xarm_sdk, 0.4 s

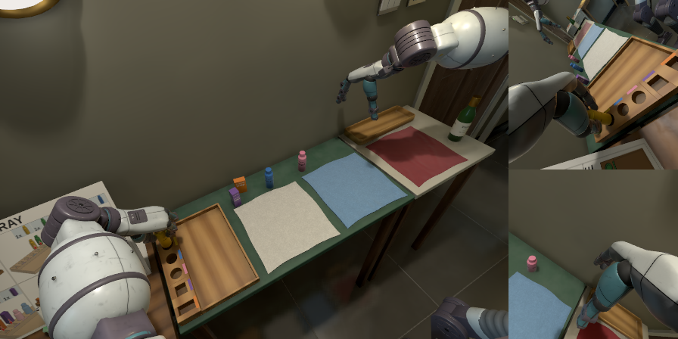R 631 -252 217, 0 0 -100, 99 -14 0, 119, tips 21 -14 152, 30 130 154, 6 130 155. L 757 470 98, 32 -7 -94, 23 97 0, 22, tips 22 -34 154, 30 -77 154, 6 -76 154. Base. Camera 244 478 718, 58 -41 -70, -65 -75 -10
right.set_servo_cartesian([630.8, -251.8, 217.1, 179.9, -0.1, 82.0])
right.set_gripper_position(850)
right.move_thumb(21.3, -13.6, 151.9)
right.move_index(30.0, 129.6, 153.6)
right.move_middle(5.7, 130.3, 154.5)
left.set_servo_cartesian([757.4, 469.5, 98.0, 179.9, 19.3, 166.7])
left.set_gripper_position(156)
left.move_thumb(22.1, -34.5, 153.5)
left.move_index(29.9, -77.3, 154.2)
left.move_middle(5.9, -76.2, 154.3)
base.move(0.0, 0.0, 0.0)

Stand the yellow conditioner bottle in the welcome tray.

right.set_servo_cartesian([630.8, -251.7, 217.1, 179.9, -0.1, 82.0])
right.move_index(30.0, 129.5, 153.6)
right.move_middle(5.7, 130.2, 154.5)
left.set_servo_cartesian([757.4, 469.7, 82.9, 179.8, 19.3, 166.6])
left.set_gripper_position(46)
left.move_thumb(22.0, -46.5, 150.5)
left.move_index(29.9, -72.3, 152.2)
left.move_middle(5.9, -69.2, 151.3)
base.move(0.1, -0.1, 0.0)
